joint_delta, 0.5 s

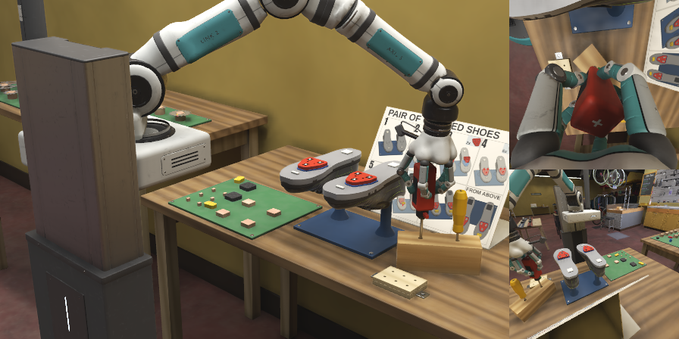R joints 42 53 74 7 57 14, 553 -405 185, 2 12 -99, 50 -86 -9, 39, tips 0 -28 144, 27 -17 145, 25 16 143, 9 22 137, -19 7 140. Torso joints 763. Base. Camera -800 -1197 809, 66 66 -35, 70 -71 -2

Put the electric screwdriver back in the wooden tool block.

R500527496502475496485t499534477i455519461m469468466r505467474l535499468
